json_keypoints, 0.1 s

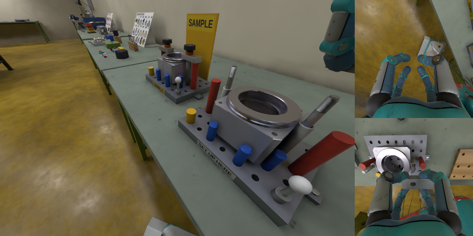R 310 -101 1006, 0 0 -100, -99 -13 0, 34, tips 0 -23 123, 23 0 123, 0 25 122, -24 0 123. L 313 445 1109, 1 0 -100, 88 -47 0, 24, tips 0 19 123, 19 0 123, 0 -19 123, -19 0 124. Base. Camera 157 27 1033, 71 23 -66, 31 -95 0
{"right": {"points": [310.3, -101.1, 1125.6, 337.3, -97.8, 1005.6, 283.5, -104.7, 1005.6], "thumb": [0.0, -23.0, 122.7], "index": [22.8, 0.0, 122.7], "middle": [0.0, 24.6, 122.4], "ring": [-24.1, 0.0, 122.8]}, "left": {"points": [312.8, 444.4, 1229.2, 333.0, 434.2, 1109.3, 293.9, 454.8, 1109.1], "thumb": [0.0, 18.9, 122.8], "index": [18.9, 0.0, 123.4], "middle": [0.0, -18.7, 122.9], "ring": [-19.3, 0.0, 123.5]}, "base": [0.0, 0.0, 0.000]}

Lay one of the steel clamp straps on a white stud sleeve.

{"right": {"points": [308.6, -97.9, 1122.2, 327.9, -95.2, 1002.2, 288.9, -100.5, 1002.3], "thumb": [0.0, -6.4, 115.1], "index": [-0.2, 2.0, 110.7], "middle": [1.0, 3.6, 112.5], "ring": [0.9, 2.0, 109.8]}, "left": {"points": [313.0, 443.7, 1229.4, 333.4, 433.3, 1109.5, 293.9, 454.2, 1109.3], "thumb": [0.0, 19.0, 122.8], "index": [19.1, 0.0, 123.4], "middle": [0.0, -18.8, 122.9], "ring": [-19.4, 0.0, 123.5]}}
